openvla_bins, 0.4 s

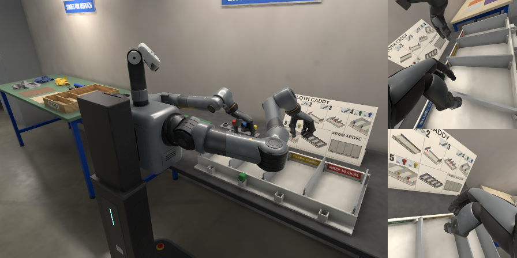R 487 23 1174, 3 90 43, 97 -12 19, 30, tips 17 23 124, 26 70 125, 6 70 125, -15 70 121. L 246 34 1236, 2 96 27, -100 3 -4, 28, tips 17 -16 123, 26 -77 125, 6 -44 75, -13 -41 66. Base. Camera 728, -4 -90 -43

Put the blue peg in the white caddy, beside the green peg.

128 128 128 128 128 128 81 128 128 128 128 128 128 128 128 128 128 128 128 139 103 180 119 91 111 74 128 128 128 128 128 128 128 128 128 128 128 128 128 128 128
